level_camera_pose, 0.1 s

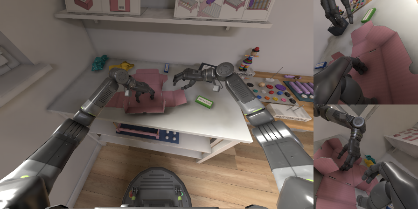R 129 414 456, -44 88 18, -85 -48 23, 37, tips 16 22 124, 24 74 125, 7 74 125, -10 40 66, -22 39 60. L -74 498 426, -1 100 1, -94 0 -35, 68, tips 15 -7 124, 23 -91 125, 6 -89 124, -10 -41 65, -22 -39 58. Base. Head 0 46. Camera 515, 0 79 61, 100 0 0
R532604364456588518415452523037t500500500i500500500m500500500r500500500l500500500 L482625356499600501406500465068t500500500i500500500m500500500r500500500l500500500 B500500500 E500500

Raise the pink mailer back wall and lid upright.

R529602370470593521408466518039t499498500i499500500 L481629356498600499406498466075t499505500i501500500m500497501
